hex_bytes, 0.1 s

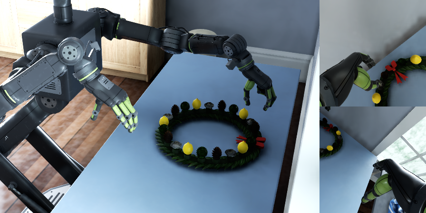R -114 699 1136, 0 100 0, 95 0 -31, 96, tips 15 -12 123, 21 106 124, 4 106 125, -13 107 122, -28 104 102. L 355 846 1497, 0 100 -1, -92 0 40, 48, tips 15 -15 124, 24 -78 125, 6 -78 125, -10 -41 64, -21 -39 57. Base. Camera 1775, 1 50 87, 100 -2 0

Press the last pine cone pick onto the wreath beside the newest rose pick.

8008008008008008000008008008008008008008008008008008008008008008007808B26F680080080024D80180F8008007E88008007E9802800800800800800800800800800
